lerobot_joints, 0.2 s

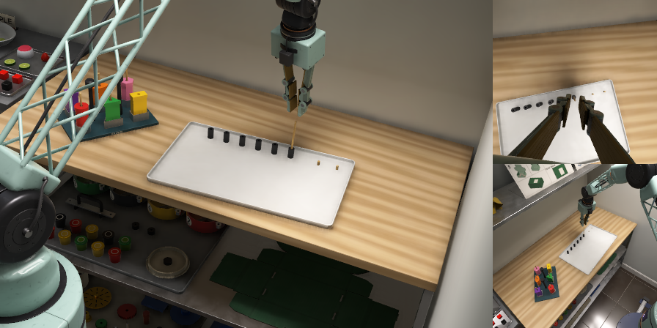R joints 17 42 89 1 39 -3, 909 -257 1032, 18 -4 -98, -25 -97 -1, 22. Torso joints 151. Base. Camera -692 -731 1987, 76 29 -57, 40 -91 7
{"j1.pos": 16.6, "j2.pos": 41.6, "j3.pos": 88.9, "j4.pos": 1.4, "j5.pos": 38.7, "j6.pos": -3.0, "grip.pos": 13, "t1.pos": 151.3, "forward.pos": 0.0, "left.pos": 0.0, "turn_left.pos": 0.0}

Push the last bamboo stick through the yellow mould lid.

{"j1.pos": 16.4, "j2.pos": 41.8, "j3.pos": 89.6, "j4.pos": 0.5, "j5.pos": 37.2, "j6.pos": -2.2, "grip.pos": 12, "t1.pos": 151.3, "forward.pos": 0.0, "left.pos": 0.1, "turn_left.pos": 0.0}
